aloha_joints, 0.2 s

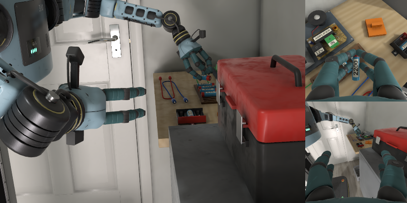R joints 9 120 -48 110 18 78 141, 343 -313 236, 18 97 -19, 98 -19 -5, 112, tips 19 -66 131, 19 66 131, -19 66 131, -19 -66 131. L joints 90 83 -104 90 -67 43 -128, 542 424 96, 52 -33 -79, -54 -84 -1, 0, tips 19 6 130, 19 -7 131, -19 -16 131, -19 15 131. Torso joints 717. Base. Camera 498 -986 444, -10 95 -30, 99 8 -6
[1.567, 1.446, -1.822, 1.572, -1.177, 0.742, -2.234, 0.00, 0.019, 0.006, 0.130, 0.019, -0.007, 0.131, -0.019, -0.016, 0.131, -0.019, 0.015, 0.131, 0.154, 2.086, -0.839, 1.919, 0.320, 1.356, 2.469, 1.00, 0.019, -0.066, 0.131, 0.019, 0.066, 0.131, -0.019, 0.066, 0.131, -0.019, -0.066, 0.131, 0.717, 0.000, 0.000, 0.000]

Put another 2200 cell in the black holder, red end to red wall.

[1.550, 1.391, -1.801, 1.620, -1.118, 0.796, -2.371, 0.00, 0.019, 0.005, 0.130, 0.019, -0.004, 0.129, -0.019, -0.011, 0.130, -0.019, 0.011, 0.129, 0.154, 2.085, -0.839, 1.918, 0.319, 1.356, 2.468, 1.00, 0.019, -0.066, 0.131, 0.019, 0.066, 0.131, -0.019, 0.066, 0.131, -0.019, -0.066, 0.131, 0.717, 0.000, 0.000, 0.000]
